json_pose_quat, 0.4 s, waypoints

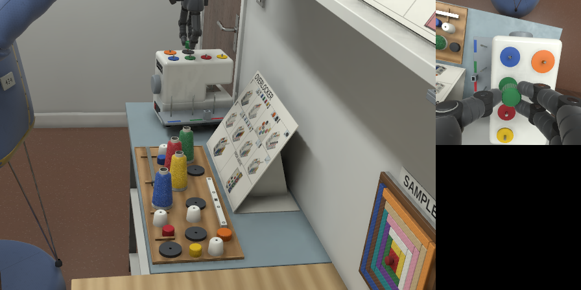R 682 232 300, -1 0 -100, -35 94 0, 19, tips 0 -20 176, 15 22 178, -15 20 178. Base. Camera 785 -1751 905, 1 90 -45, 100 3 8
{"arm": {"position": [0.682, 0.232, 0.300], "rotation": [0.003, 0.180, -0.984, 0.001], "gripper": 0.019, "thumb": [0.000, -0.020, 0.176], "index": [0.015, 0.022, 0.178], "middle": [-0.015, 0.020, 0.178]}, "base": [0.000, 0.000, 0.000]}

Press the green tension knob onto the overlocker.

{"arm": {"position": [0.683, 0.231, 0.294], "rotation": [0.004, 0.184, -0.983, 0.001], "gripper": 0.002, "thumb": [0.000, 0.008, 0.162], "index": [0.015, -0.002, 0.168], "middle": [-0.015, -0.002, 0.168]}}
